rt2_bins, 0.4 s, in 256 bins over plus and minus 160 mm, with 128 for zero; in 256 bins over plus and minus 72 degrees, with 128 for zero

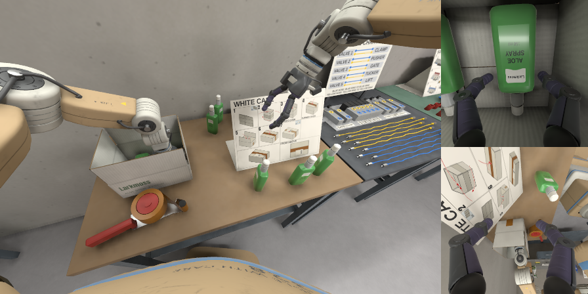R 507 -124 271, -5 40 -91, -99 -12 0, 78, tips 0 -47 146, 0 47 147. L 451 244 23, 16 7 -98, 38 -93 0, 81, tips 0 50 146, 0 -47 146. Base. Head 4 48. Camera 98 6 563, 66 5 -75, 7 -100 0

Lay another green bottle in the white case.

0 128 128 128 128 128 128 98 128 128 128 128 128 128 128 128 131 128 128 128 91 128 127 129 128 128 128 128 128 128 128 128
